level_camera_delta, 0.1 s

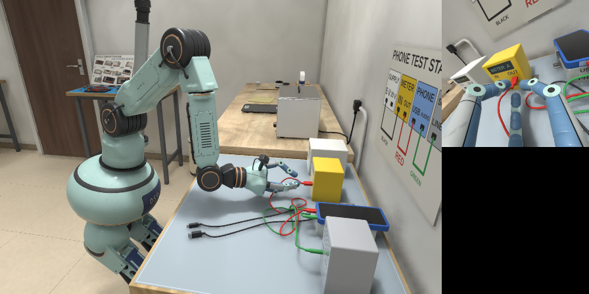R 206 425 762, 98 15 11, -6 82 -57, 19, tips 0 -18 146, 14 8 146, -15 10 146. Base. Camera 489, -1 38 93, 100 2 0

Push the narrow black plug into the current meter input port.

R487478494481491516501t500500501i502500501m500500500
